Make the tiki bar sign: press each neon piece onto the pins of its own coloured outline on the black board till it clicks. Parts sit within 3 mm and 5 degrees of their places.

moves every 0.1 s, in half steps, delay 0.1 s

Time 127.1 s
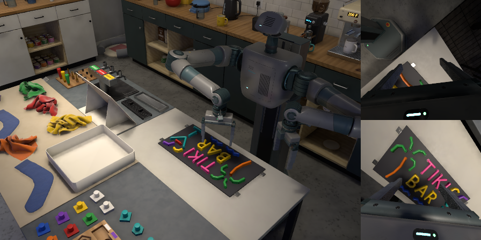C535 R543757572498600500402498521128e489673639 L619758533500600500520500402128e699695507

R469502669502500498500e437492627
R469500669e443492635
R469500669e449496641
R471500667e455502647
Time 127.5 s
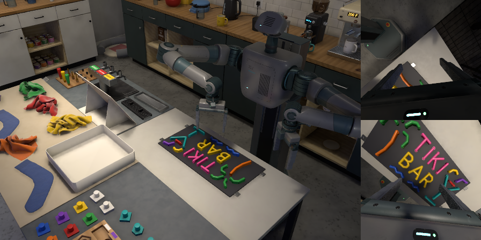C535 R537757600499600499402499520128e478671662 L619758533500600500520500402128e699695507

R473500653e465506641
R477500635502500498500e475510633
R482502608e484510608
R486502582
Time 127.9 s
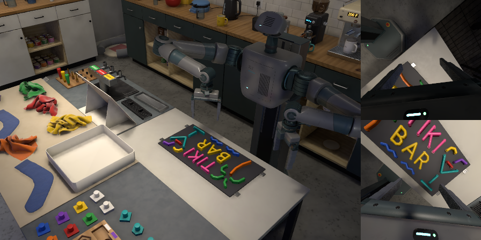C535 R532757624500600499402500520128e473672686 L619758533500600500520500402128e699695507

R493502550
R496500524
hold
hold
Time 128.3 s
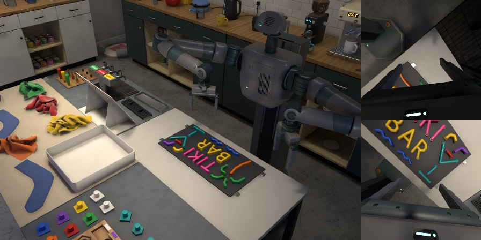C535 R531758633500600500402500520128e473673692 L619758533500600500520500402128e699695507

hold
hold
hold
hold
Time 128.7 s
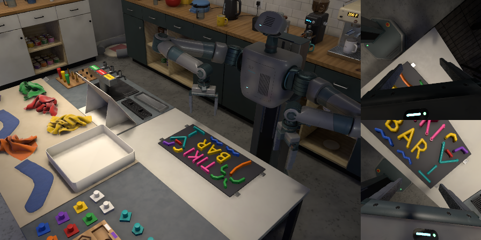C535 R531758633500600500402500520128e473673692 L619758533500600500520500402128e699695507

hold
R502500502
hold
hold
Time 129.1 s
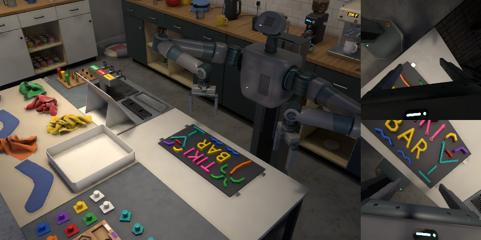C535 R531758633500600500402500520128e473673692 L619758533500600500520500402128e699695507

hold
hold
hold
hold
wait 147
done
